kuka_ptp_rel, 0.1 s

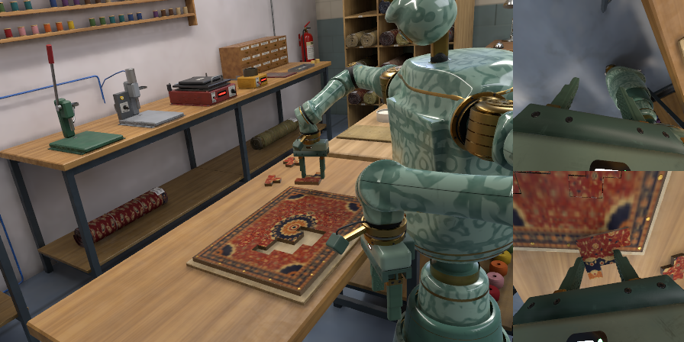R joints 89 88 -100 133 105 -92 9, 310 -368 944, 0 0 -100, 91 -41 0, 54. L joints 103 89 -99 129 -125 107 5, 331 391 1014, -1 0 -100, 0 -100 0, 69. Torso joints 353. Base. Camera 543 1004 1511, -3 -93 -36, -99 8 -12

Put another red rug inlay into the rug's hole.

R: PTP_REL {A1 0.59, A2 -4.90, A3 -0.49, A4 0.24, A5 0.06, A6 -1.03, A7 -0.25}
R: GRIP(43.9)
L: PTP_REL {A1 -0.04, A2 -0.01, A3 -0.04, A4 -0.02, A5 0.00, A6 -0.08, A7 0.03}
